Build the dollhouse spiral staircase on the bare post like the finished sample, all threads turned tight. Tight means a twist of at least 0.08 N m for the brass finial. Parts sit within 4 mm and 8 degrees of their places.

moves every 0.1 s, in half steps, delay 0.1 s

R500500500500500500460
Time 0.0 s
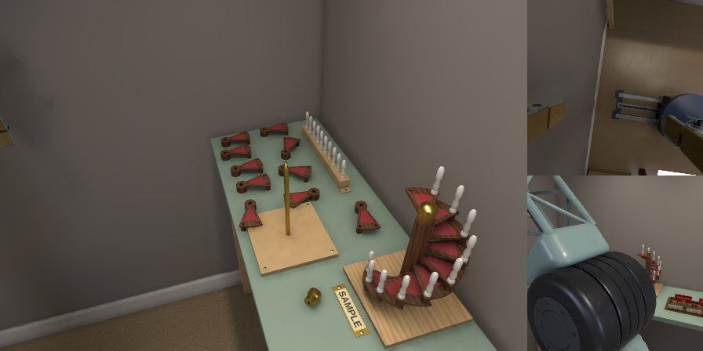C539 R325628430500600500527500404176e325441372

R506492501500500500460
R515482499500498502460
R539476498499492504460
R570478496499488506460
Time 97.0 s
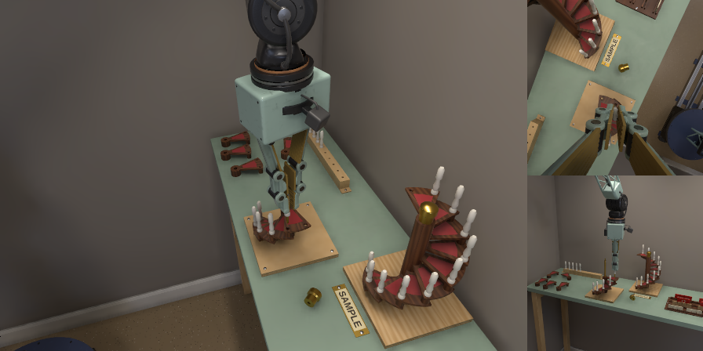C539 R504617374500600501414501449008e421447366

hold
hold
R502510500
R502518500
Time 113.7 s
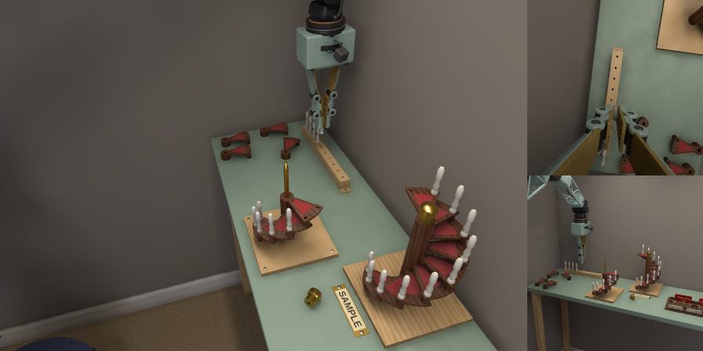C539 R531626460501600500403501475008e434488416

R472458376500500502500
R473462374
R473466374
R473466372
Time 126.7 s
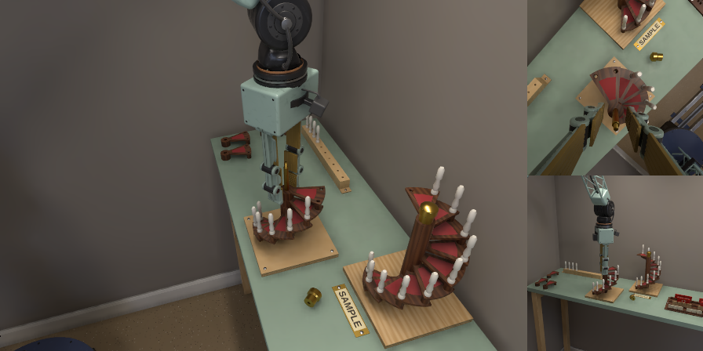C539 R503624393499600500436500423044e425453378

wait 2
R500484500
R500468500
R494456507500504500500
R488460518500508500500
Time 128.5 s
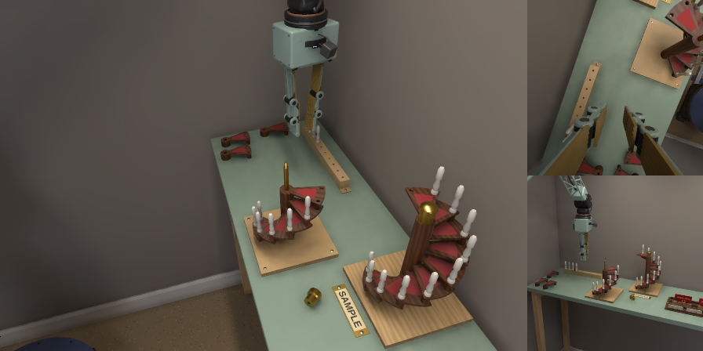C539 R519620449498600498410497456028e428473411

R548526612503520495500
R546530605503520495500
R536538583505516495500
R526542554505510495500
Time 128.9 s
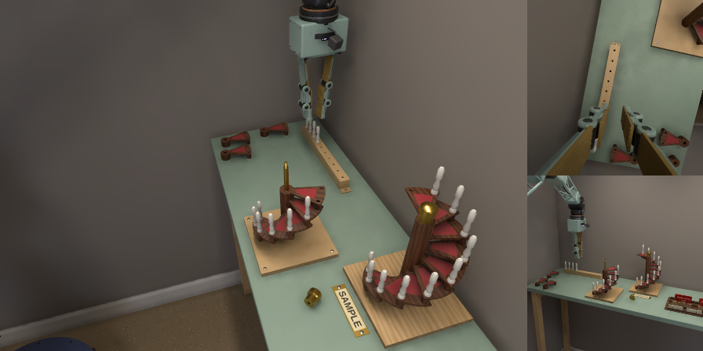C539 R529626474498600498404498472026e434499426

R515542526
R506540509
R502522498
hold
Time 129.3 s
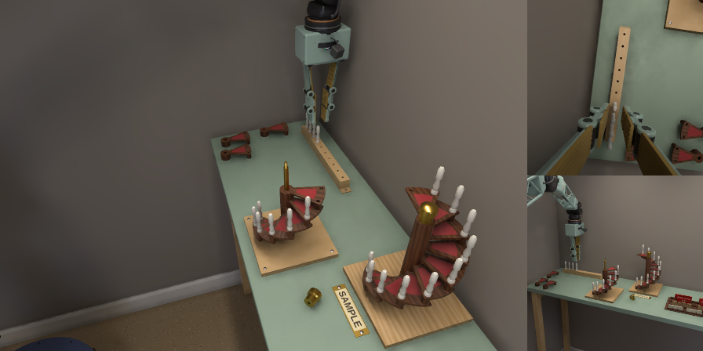C539 R531633480499600499403499475026e435506428

hold
R500500500500500500500
hold
hold
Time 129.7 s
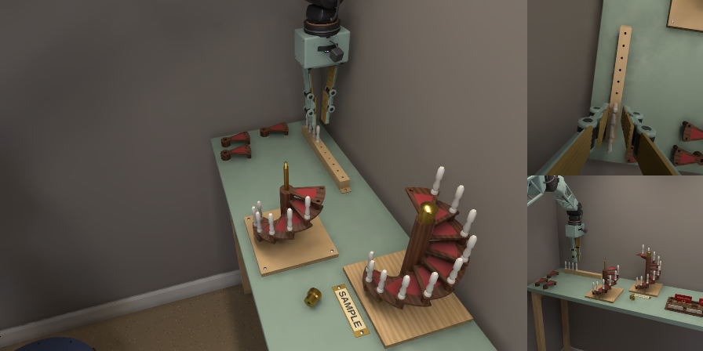C539 R532634479500600500403500475026e435505428

R498510500
R498524500
R500540500
R500548500
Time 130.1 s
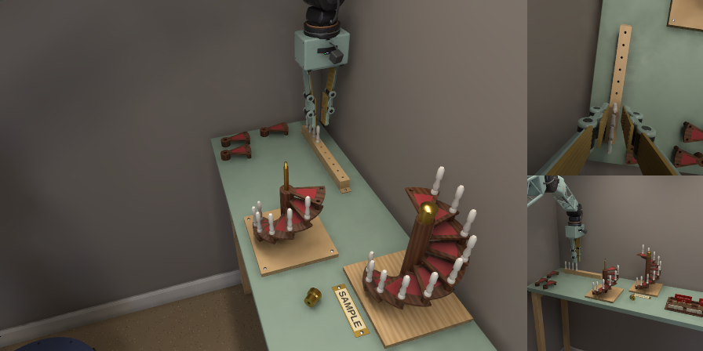C539 R531637479500600500403500475026e436508428

R500542500
R500532500
R500516500
hold
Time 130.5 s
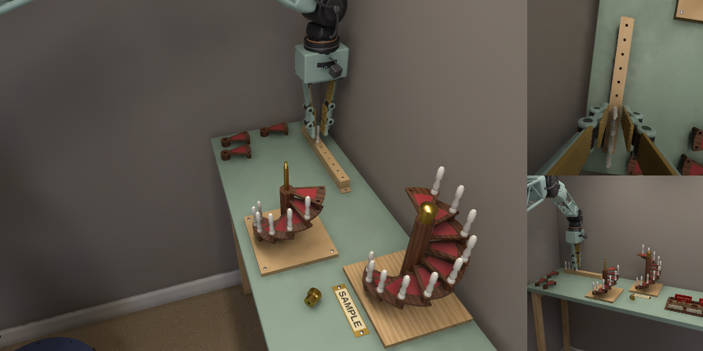C539 R531645479500600500403500474026e437512429

hold
R500498500500500500474
hold
hold
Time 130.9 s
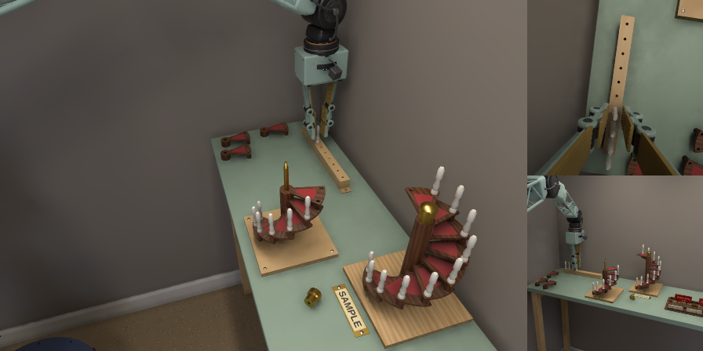C539 R532646479500600500403500474026e437512429

hold
hold
hold
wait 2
R500482500
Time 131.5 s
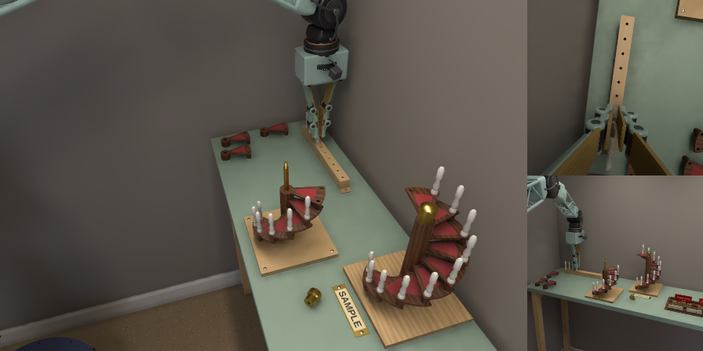C539 R532646479500600500403500474008e437512429

R500460500
R498436498
R498428489500496500500
R495430464500482500500
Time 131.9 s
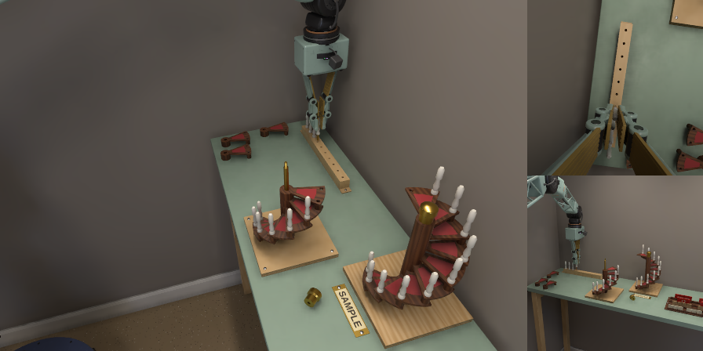C539 R531637479500600500403500474008e436507428

R491440435500470500500
R489450404500456502500
R487450383499448504500
R485452374499442504500
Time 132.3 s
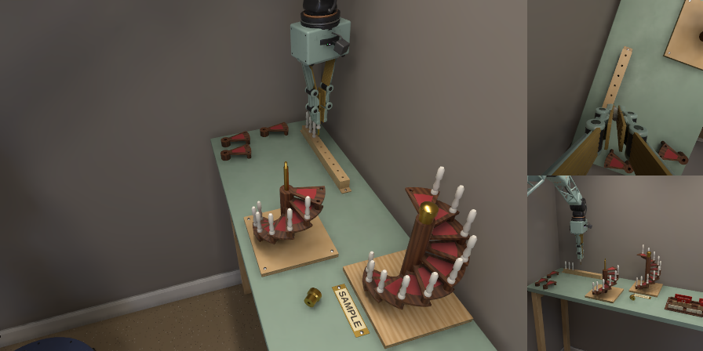C539 R529623461502600501416502446008e432484416

R483456372497442504500
R484458370495440503500
R486460370495440503500
R486462370497440504500
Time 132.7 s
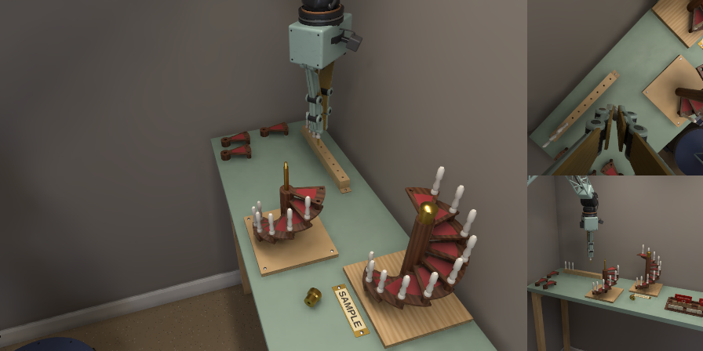C539 R526615437502600501442502419008e430471404

R486462370497440504500
R486462369497440504500
R486464369495440503500
R484470370496440501500
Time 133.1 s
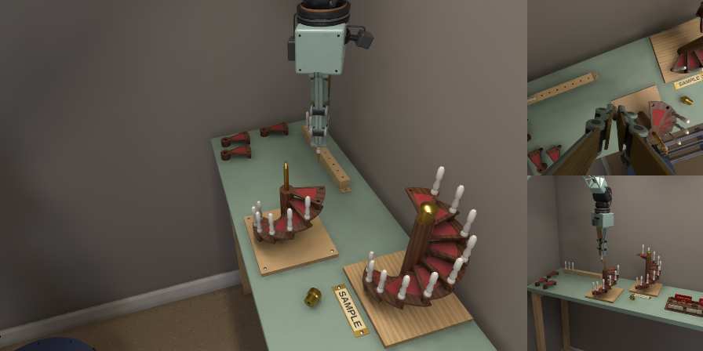C539 R522606407501600501487502401008e426456384

R486474377496444501500
R489486396498452502500
R493502423497464504500
R495522454495480503500
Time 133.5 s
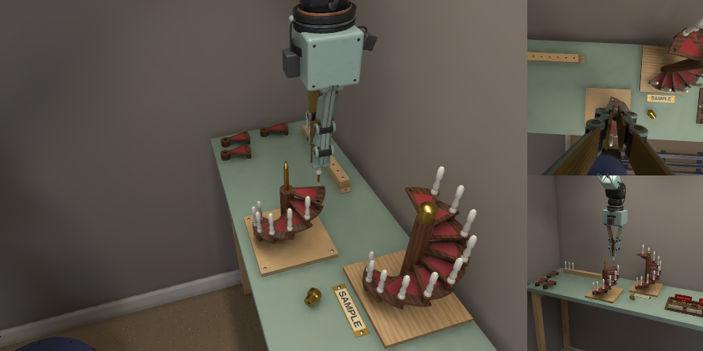C539 R520603386501600502520502402008e424451373

R500530480496492501500
R501522494
R500508500498498500500
hold
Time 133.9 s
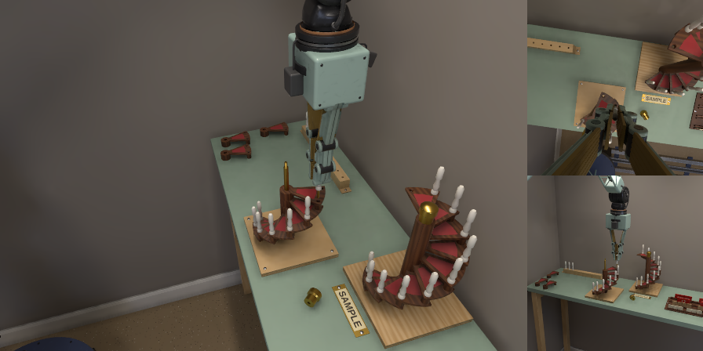C539 R520607382500600500526500403008e426453370

hold
R502510500
R502518500
R504522503
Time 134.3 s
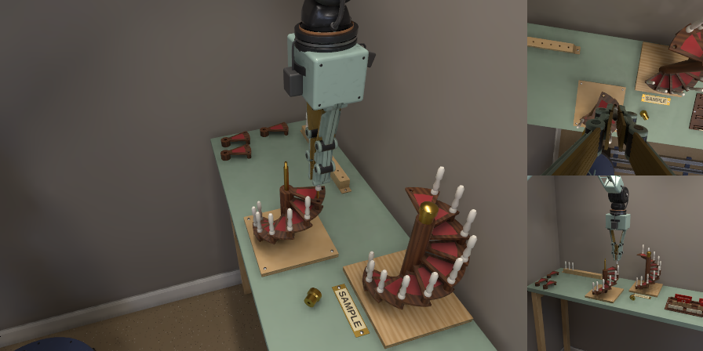C539 R519608382500600500527500404008e426453371

R502520502
R502518502
R502520502
R502520502
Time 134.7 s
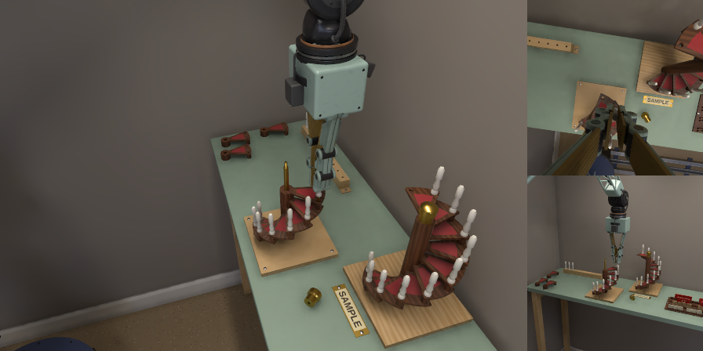C539 R520612383500600500527500404008e427455371

R500520500
R500514500
R500504500
hold
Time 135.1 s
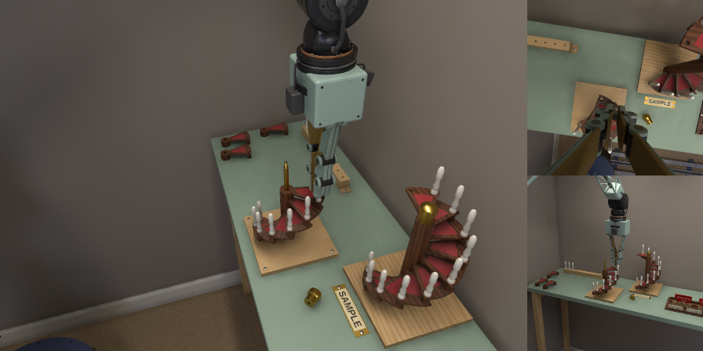C539 R520616383500600500527500404008e429457371

hold
R500500500500500500518
hold
hold
hold
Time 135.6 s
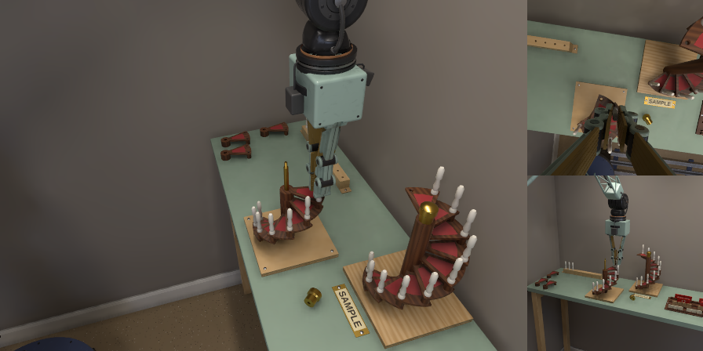C539 R520616383500600500527500404024e429457371

hold
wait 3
R500482500
R500464500
R497444504500498500500
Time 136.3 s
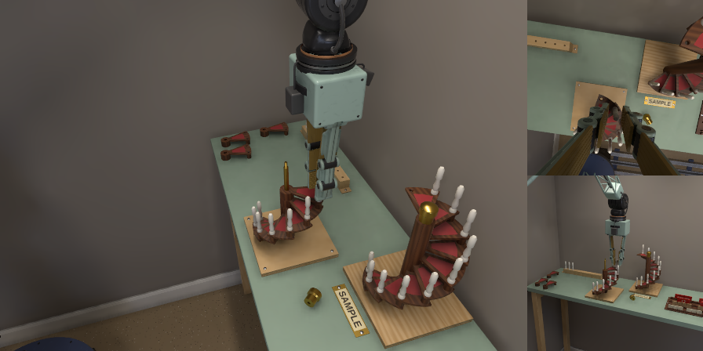C539 R520614383500600500527500404026e427455371

R494442511500490500518
R483454531498474500500
R469472553498458500500
R453498578498440500500
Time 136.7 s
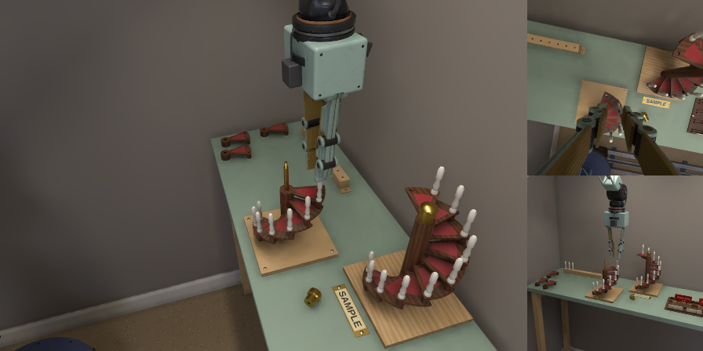C539 R518603386501600500535500406035e423450372

R443514590500426502500
R435528597500420502500
R437536597500420502500
R436538595502420502500
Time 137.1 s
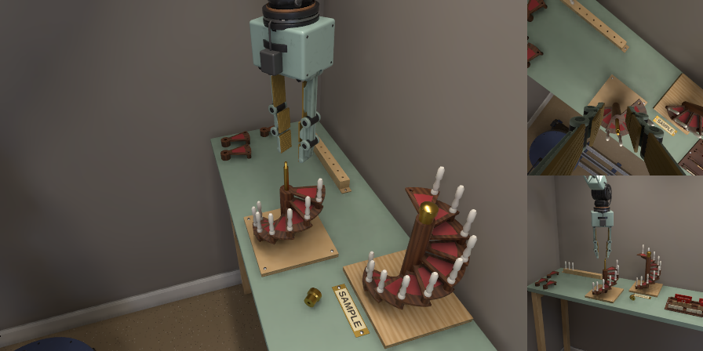C539 R507606404501600499576498435044e418446383

R435538597502420502500
R436540595502422502500
R435540597502420502500
R436542595502420502500
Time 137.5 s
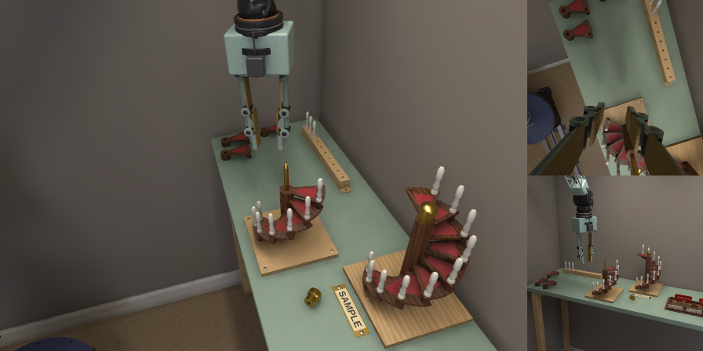C539 R494614424501600499599499488044e414446396

R434544595502420502500
R433544597504422503500
R435544597504422503500
R435546597502420502500
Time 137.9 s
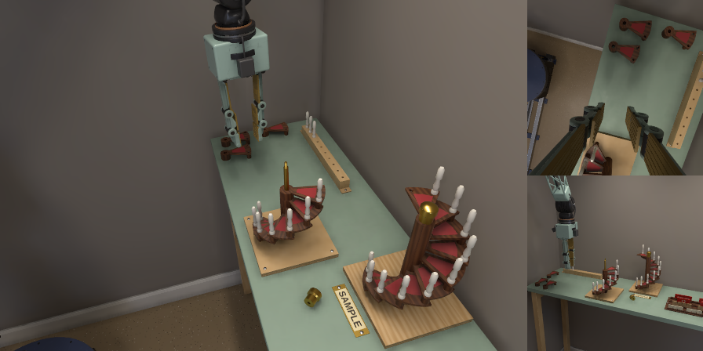C539 R480623444501600499589500545044e410449411

R435548597502420502500
R436552593502422502500
R441554588504426501500
R453552572504442501500
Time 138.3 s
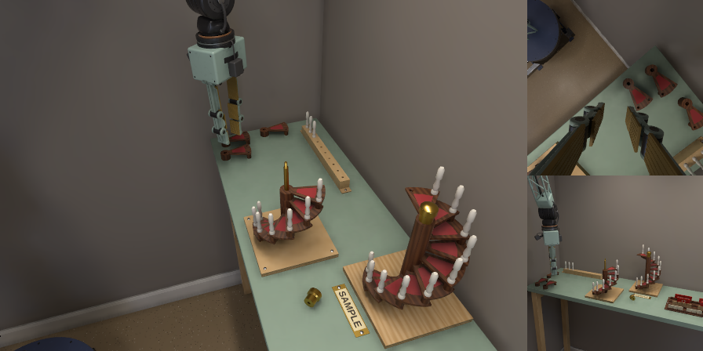C539 R467633464500600498550501587044e407455426

R465552550504458501500
R483546525504478503500
R494540509
R502522500502500500500
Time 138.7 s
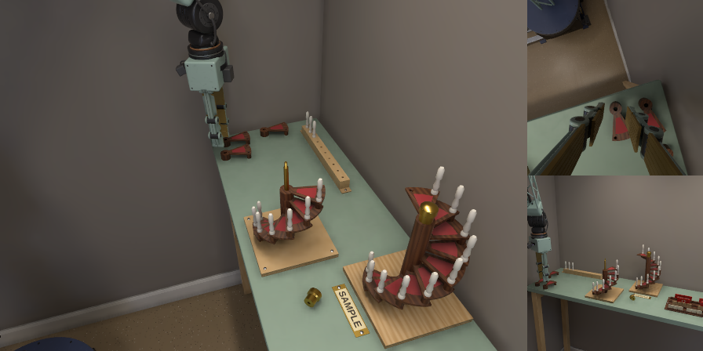C539 R459644476500600499519501598044e406462436

R502508498
hold
hold
R500512498
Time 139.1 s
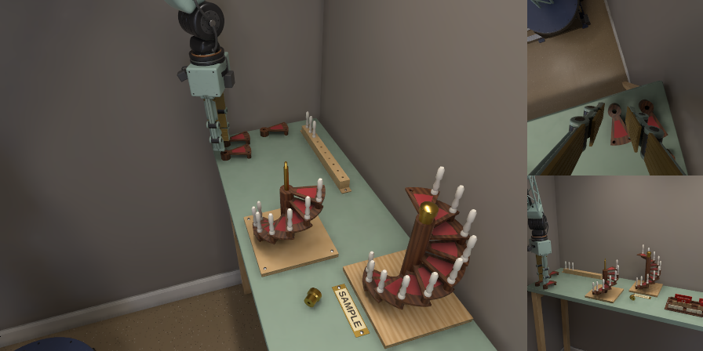C539 R459647476500600499518501598044e407464437

R498524500
R500538500
R500542500
R500536500
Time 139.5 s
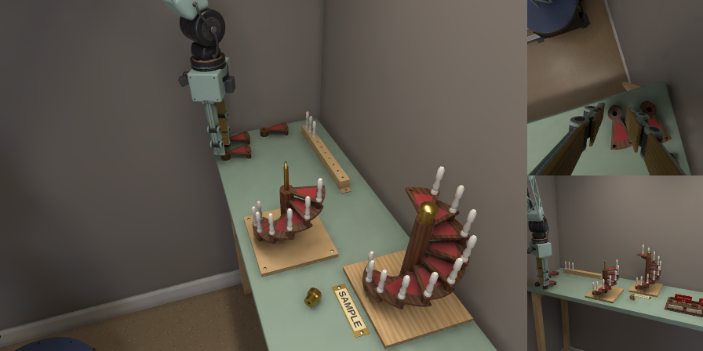C539 R459651476500600499518501598044e409467438

R500528500
R500514500
hold
hold
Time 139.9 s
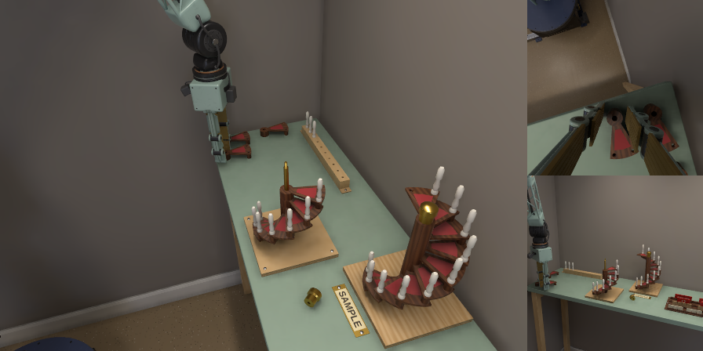C539 R459657476500600499518501598044e411472440

R500500500500500500460
R500500500500500500460
R500500500500500500460
hold
R500500500500500500466
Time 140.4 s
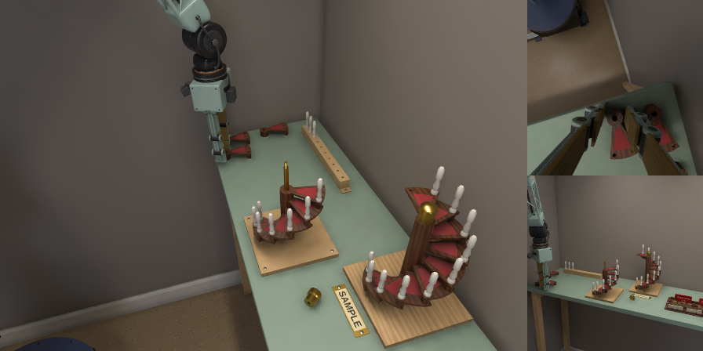C539 R459657476500600499518501598034e411471440

hold
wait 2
R500482500
R502464498
R506442489
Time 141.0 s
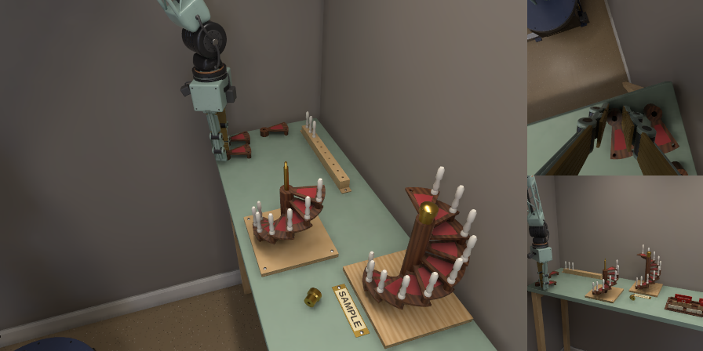C539 R459656476500600500518500598027e410471439

R513432474
R527426446
R541424421
R550426406
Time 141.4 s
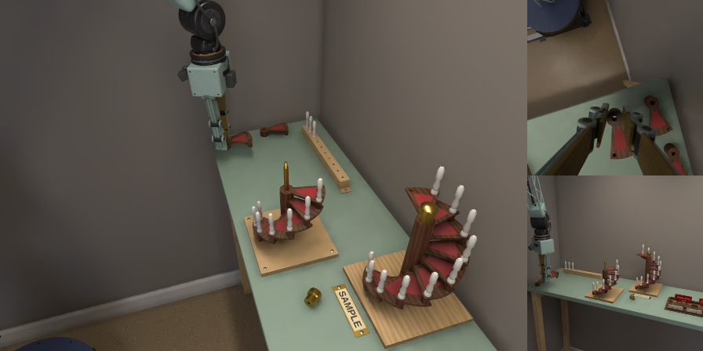C539 R462643470501600500518500598027e408460432

R551428400
R553432399
R556434397
R554434397
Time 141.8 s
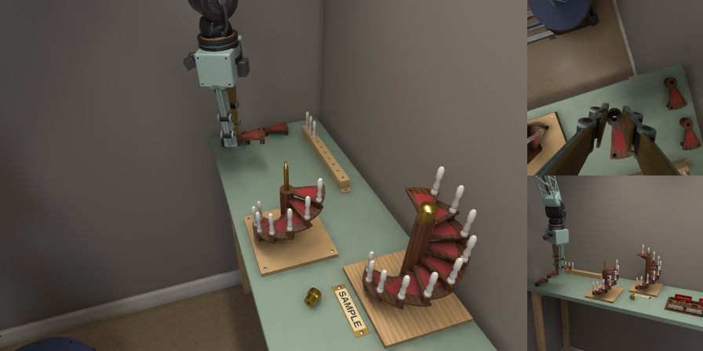C539 R472627450500600501518499598027e409450414

R554434397
R556436397
R556436397
R556436397
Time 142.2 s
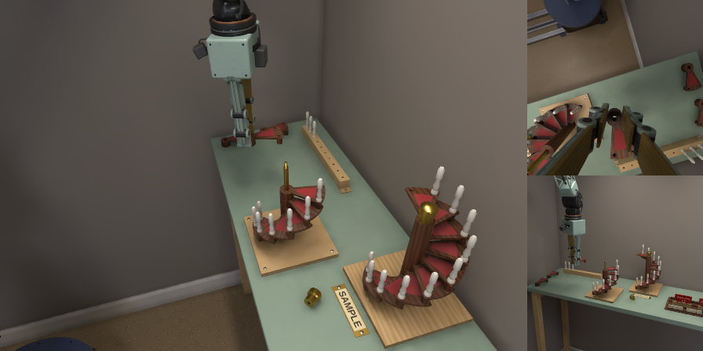C539 R484613428500600501518499598027e409442398

R554438395
R554442397
R553450401
R546466417
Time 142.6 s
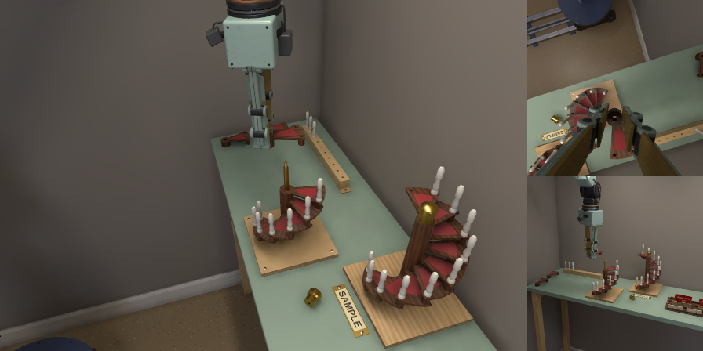C539 R495600406500600501518499598027e410438383

R533488439
R519514467
R509526487
R502524498
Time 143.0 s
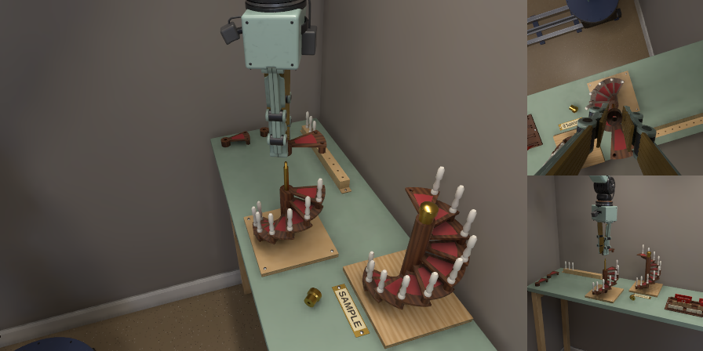C539 R502597392499600500519500598027e413439376

hold
hold
hold
R500508500
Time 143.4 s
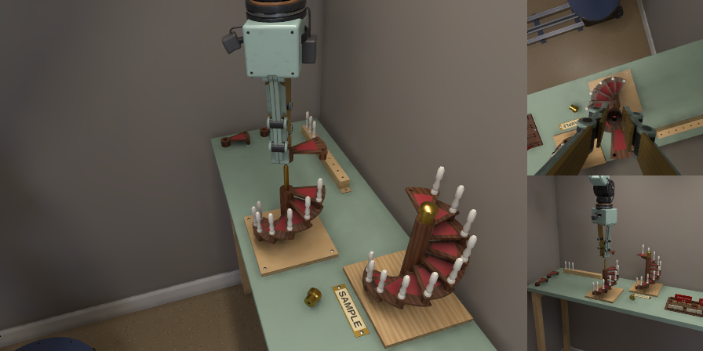C539 R502600392500600499518501598027e413440376

R500516500
R500524500
R500526500
R500522500
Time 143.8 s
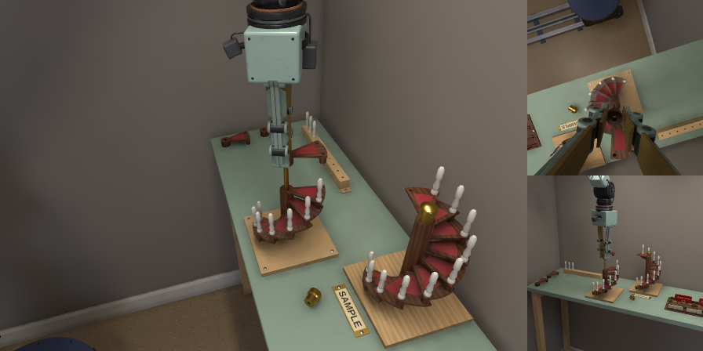C539 R502603392500600499518501598027e415442376

R500516500
R500508500
hold
hold
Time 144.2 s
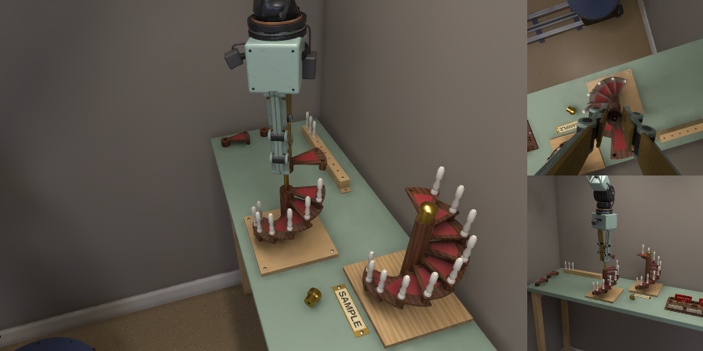C539 R502606392500600499519501598027e416443377

R500514500
R500528500
R500548500
R500556500
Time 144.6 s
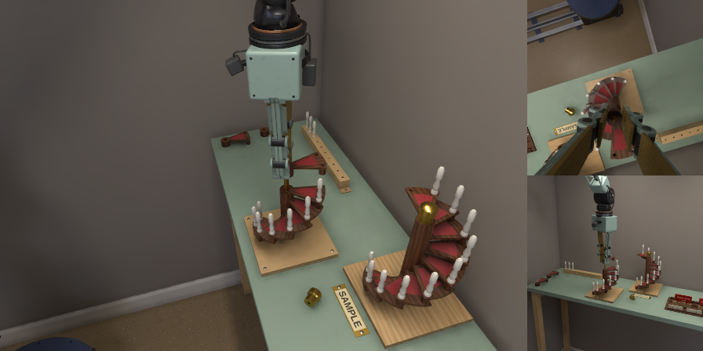C539 R502610392500600499518501598027e417444377

R500550500500500498500
R500534500500500498517
R498514500
hold
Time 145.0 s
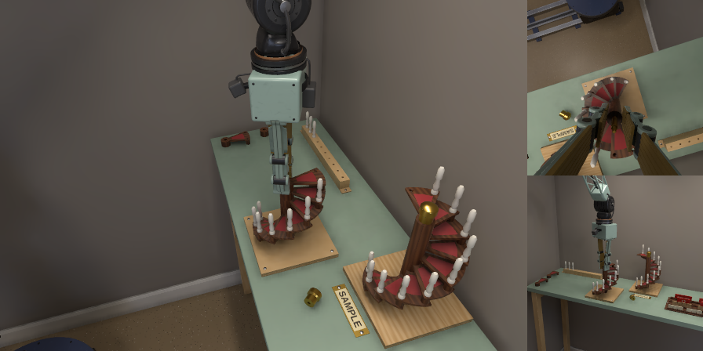C539 R502619392500600499519501598034e422450378

hold
hold
hold
R502484500
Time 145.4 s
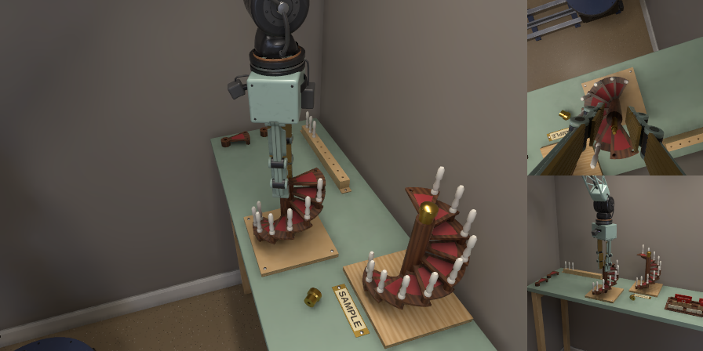C539 R502619392500600500518500598044e422449378

R502464500500502500500
R502432502498508500500
R501414504494514501500
R505420517491522502500
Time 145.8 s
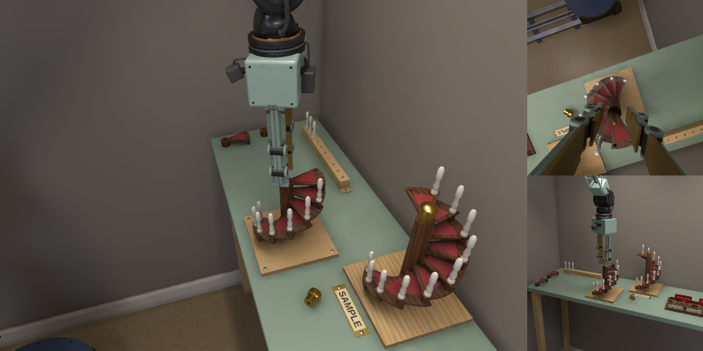C539 R503610393501600499522501597044e419446377

R509444535493526503500
R519472565493530503500
R525492589496534501500
R532514611498538500500
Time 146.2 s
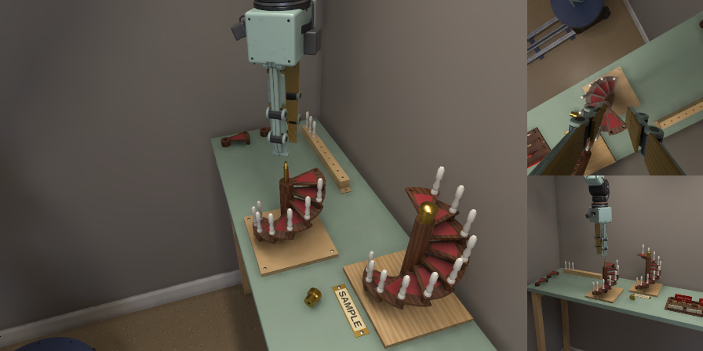C539 R505598402499600494541506591044e415442382

R535530617502538500500
R534536621504536499500
R532540623505536497482
R532542621505534497500
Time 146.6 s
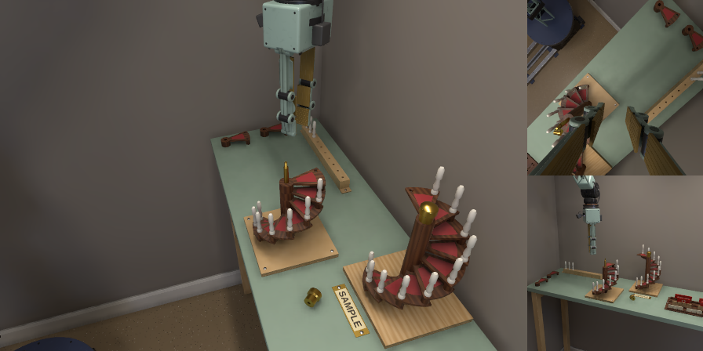C539 R513605429497600495567506574044e422457399

R534544621505534497500
R534544621505534495500
R534544621505536495500
R534546621505534495500
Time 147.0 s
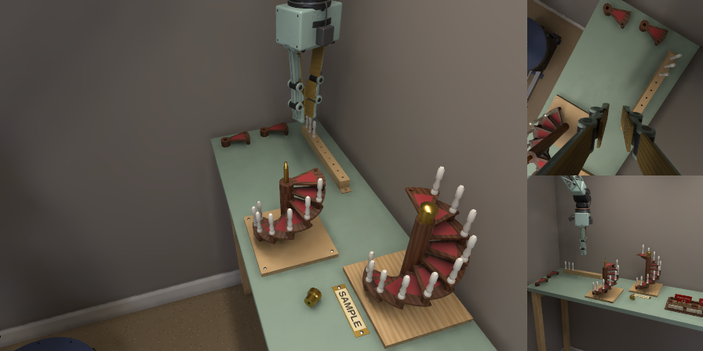C539 R519612451497600496581505558026e426469410

R535550619505534495500
R533552617506534493500
R530554610506532493500
R525558589503526495500
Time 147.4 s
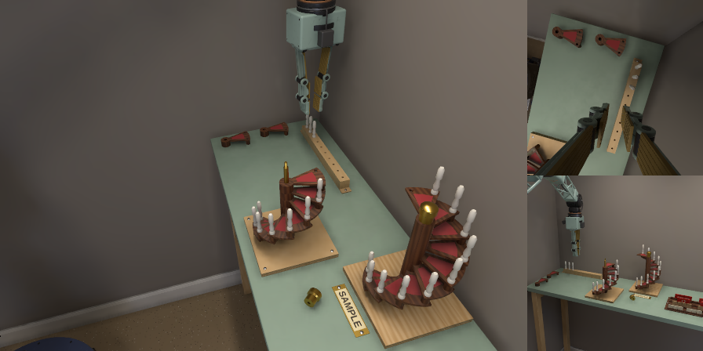C539 R526621475498600498593503536026e431489424

R519556565503518495500
R511552535
R505542513505502497500
R502526502
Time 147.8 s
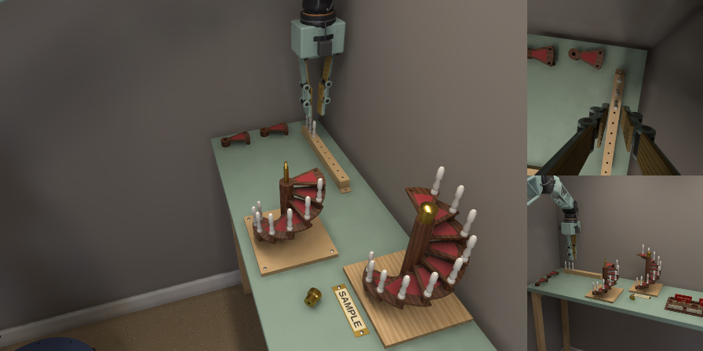C539 R529632486499600498597501526026e434507432

hold
hold
hold
R500512500
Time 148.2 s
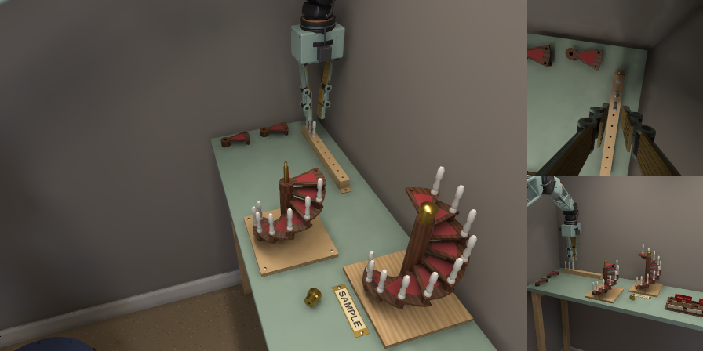C539 R530634487500600500597500526026e434508432

R500524502
R500542502
R500548500
R500544500
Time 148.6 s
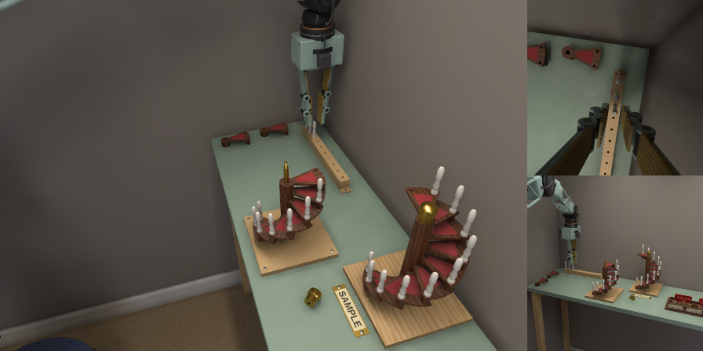C539 R530641487500600500597500526026e435512433

R500532500
R500516500
hold
R500500500
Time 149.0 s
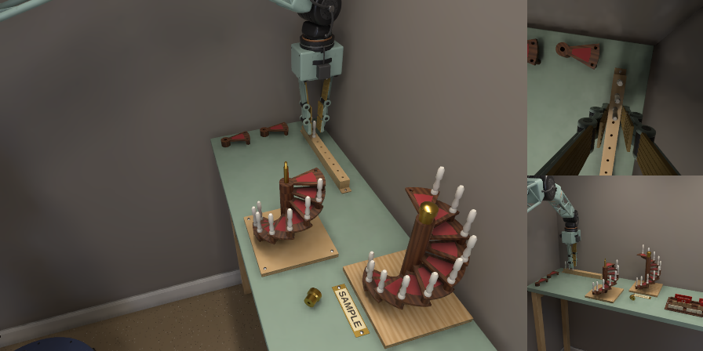C539 R530646487500600500597500526026e436515433

R500498500500500500474
hold
hold
hold
